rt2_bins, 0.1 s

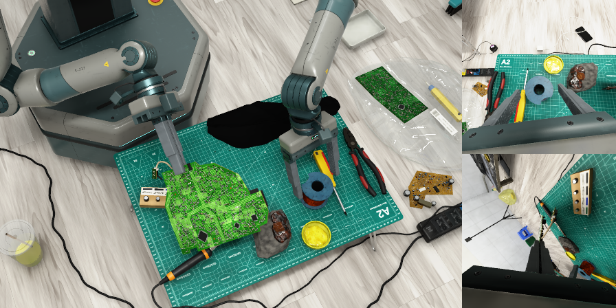R 561 -63 471, 88 -12 -46, -24 72 -65, 2. L 703 221 355, 42 2 -91, 3 -100 0, 100. Base. Camera 1090 -295 1584, -40 27 -88, 53 85 2

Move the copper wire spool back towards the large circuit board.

0 116 138 123 112 121 131 255 123 128 142 128 128 128 56 128 128 128
